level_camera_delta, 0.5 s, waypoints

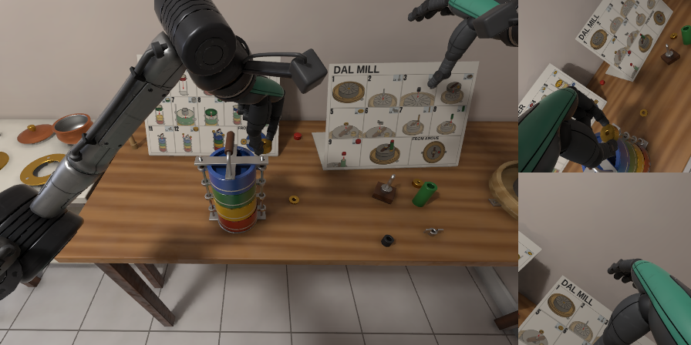R 295 163 466, -10 82 56, -14 -57 81, 96, tips 15 -19 120, 21 113 120, 3 113 122, -12 114 118, -26 105 102. L 9 261 325, 1 100 0, -48 0 -88, 11, tips 15 -29 124, 15 -65 125, 6 -45 63, -10 -42 56, -22 -42 51. Base. Head 0 42. Camera 542, 0 72 70, 100 0 0

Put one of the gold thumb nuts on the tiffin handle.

R499500500500500500500t499500500i500500499m500500500r500500500l499502498 L397493531500480501489t501491498i501507498r500500500l500500500 B500500500
